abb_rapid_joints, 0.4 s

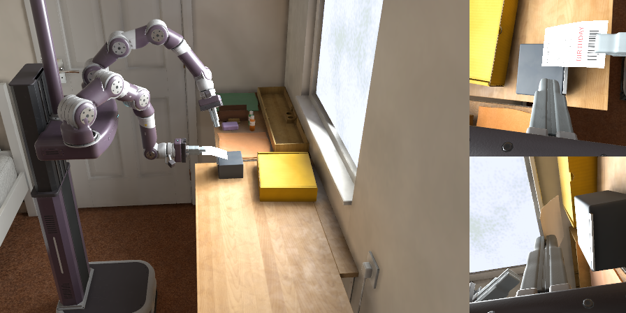R joints -49 69 46 61 51 -86 -94, 499 57 140, 100 -2 -2, -2 -1 -100, 0. L joints 7 44 19 82 56 37 27, 563 139 222, 24 -48 -85, -95 8 -31, 0. Torso joints 874. Base. Camera 504 -1781 1209, 6 86 -51, 100 -7 0
T_ROB_R: MoveAbsJ [-49.4,69.1,46.4,60.7,50.6,-86.4,-93.6], vmax, fine, tool0;
T_ROB_R: g_MoveTo 0.3;
T_ROB_L: MoveAbsJ [7.1,43.8,18.8,82.4,56.1,37.2,27.0], vmax, fine, tool0;
T_ROB_L: g_MoveTo 0.0;
Set_torso [873.8];
Set_base [0.0,0.0,0.0];

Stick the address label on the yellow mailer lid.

T_ROB_R: MoveAbsJ [-45.4,65.0,49.0,65.0,48.3,-86.8,-91.6], vmax, fine, tool0;
T_ROB_R: g_MoveTo 1.7;
T_ROB_L: g_MoveTo 2.0;
Set_base [-0.2,0.0,0.0];
